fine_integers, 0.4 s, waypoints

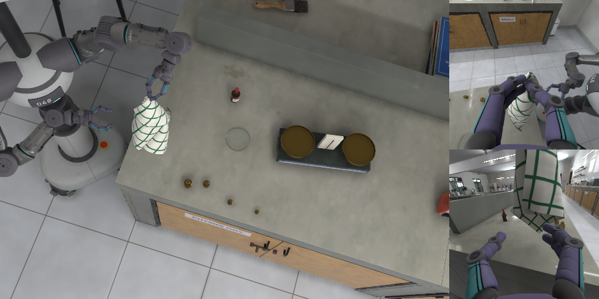R 250 148 1012, 47 88 0, 88 -47 0, 44, tips 0 -28 96, 8 27 97, -8 27 97. L 350 271 1275, 41 -70 -59, -86 -50 0, 0, tips 0 6 96, 8 -3 97, -8 -2 97. Camera 897 75 2622, -22 22 -95, 47 88 9
25039,14791,101216,-15624,-9370,-15567,4450,0,-2831,9604,760,2749,9667,-760,2749,9667,34957,27102,127470,21280,-12240,10828,0,0,645,9649,760,-276,9707,-760,-193,9715

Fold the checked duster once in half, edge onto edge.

25246,15330,101182,-15476,-10198,-17212,3512,0,-2331,9604,760,2249,9667,-760,2249,9667,34951,27111,127474,21279,-12239,10829,0,0,-113,9299,760,274,9445,-760,415,9392
